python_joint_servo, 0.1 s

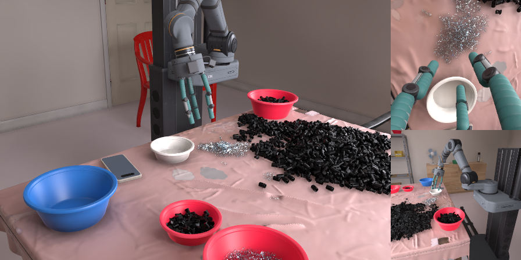R joints 8 59 31 98 7 58 -39, 455 -356 834, 30 5 -95, 80 52 29, 62. Torso joints 626. Base. Camera 1308 -1152 1259, -69 62 -38, 67 74 2
arm.servo_j([0.138, 1.029, 0.536, 1.703, 0.130, 1.018, -0.681])
arm.gripper.move(0.062)
torso.move(0.626)
base.move(0.000, 0.000, 0.000)

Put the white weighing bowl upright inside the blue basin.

arm.servo_j([0.236, 0.867, 0.666, 1.478, -0.103, 1.094, -0.490])
